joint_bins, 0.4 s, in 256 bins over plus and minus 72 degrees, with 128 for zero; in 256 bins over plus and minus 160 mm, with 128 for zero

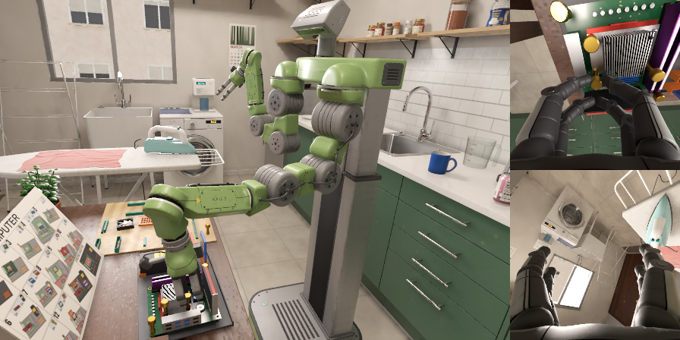R joints 72 -5 96 75 115 154 -4, 223 -631 1231, 24 -75 -62, 74 56 -39, 126, tips 18 -74 147, 18 74 147, -18 74 147, -18 -74 147. L joints 20 18 60 23 54 -145 122, 533 375 839, -19 -1 -98, -9 -100 3, 11, tips 19 15 147, 18 -12 147, -18 -6 144, -18 8 145. Torso joints 638. Base. Camera 583 984 1381, -29 -90 -34, -96 29 4

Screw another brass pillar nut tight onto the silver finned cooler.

128 128 128 128 128 128 128 255 128 128 128 128 128 128 128 128 128 128 128 128 124 121 114 161 116 128 39 0 128 125 127 128 132 126 128 132 126 128 125 126 128 128 128 128
